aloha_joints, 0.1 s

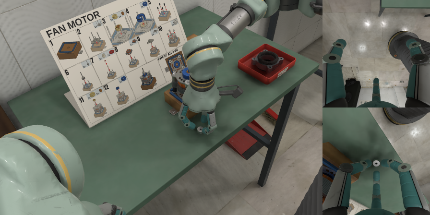R joints 93 34 -105 99 -116 92 136, 509 -166 35, 0 0 -100, 16 99 0, 26, tips 0 -21 146, 19 10 147, -18 11 146. L joints 115 43 -104 85 -111 116 -89, 539 290 231, 0 0 -100, 0 -100 0, 142, tips 0 82 147, 71 -41 147, -71 -41 147. Torso joints 341. Base. Camera 377 362 676, 29 -63 -72, -93 -35 -7
[2.004, 0.753, -1.819, 1.475, -1.944, 2.029, -1.552, 1.00, 0.000, 0.082, 0.147, 0.071, -0.041, 0.147, -0.071, -0.041, 0.147, 1.628, 0.597, -1.825, 1.721, -2.033, 1.597, 2.375, 0.19, 0.000, -0.021, 0.146, 0.019, 0.010, 0.147, -0.018, 0.011, 0.146, 0.341, 0.000, 0.000, 0.000]

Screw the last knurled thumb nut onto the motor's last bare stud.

[2.004, 0.753, -1.819, 1.475, -1.944, 2.029, -1.552, 1.00, 0.000, 0.082, 0.147, 0.071, -0.041, 0.147, -0.071, -0.041, 0.147, 1.598, 0.594, -1.829, 1.715, -2.051, 1.575, 2.387, 0.18, 0.000, -0.021, 0.146, 0.019, 0.010, 0.147, -0.018, 0.011, 0.146, 0.341, 0.000, 0.000, 0.000]
